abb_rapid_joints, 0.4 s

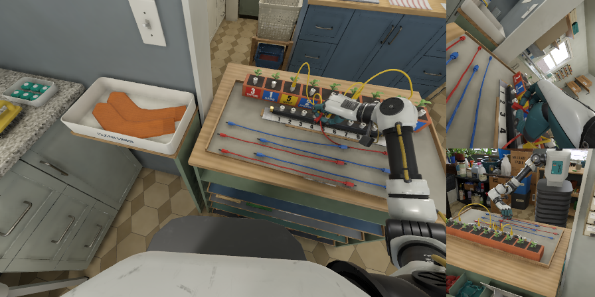R joints 20 39 93 81 -66 -59, 549 -319 109, 38 20 -90, 49 78 38, 1, tips 18 35 106, 19 58 108, 7 45 62, -10 43 57, -22 42 51. Torso joints 384. Base. Head 3 57. Camera 69 -1 631, 53 3 -85, 6 -100 0
MoveAbsJ [19.8,38.9,93.0,81.0,-66.3,-58.9], vmax, fine, tool0;
g_MoveTo 1.3;
Set_thumb [18.0,35.3,106.4];
Set_index [18.5,57.8,108.2];
Set_middle [6.7,45.5,62.5];
Set_ring [-9.8,43.1,56.5];
Set_little [-22.1,41.9,51.2];
Set_torso [383.6];
Set_base [0.0,0.0,0.0];
Set_head [3.3,56.9];

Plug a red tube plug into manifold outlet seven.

MoveAbsJ [11.9,49.1,94.2,91.7,-52.9,-88.1], vmax, fine, tool0;
g_MoveTo 0.1;
Set_thumb [19.0,46.3,99.5];
Set_index [20.4,46.8,101.1];
Set_middle [6.7,45.5,61.5];
Set_ring [-10.8,44.1,54.5];
Set_little [-22.1,41.9,50.2];
